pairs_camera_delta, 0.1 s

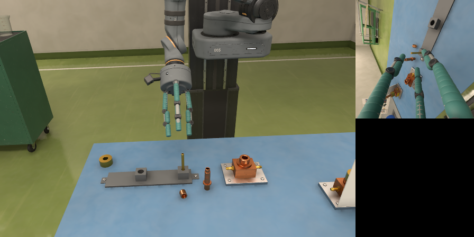R 2 35 787, 5 94 -33, -86 21 47, 56. Base. Camera 554, -3 -86 -50

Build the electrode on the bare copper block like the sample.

position x=+2 y=+9 z=-5 grip=-28
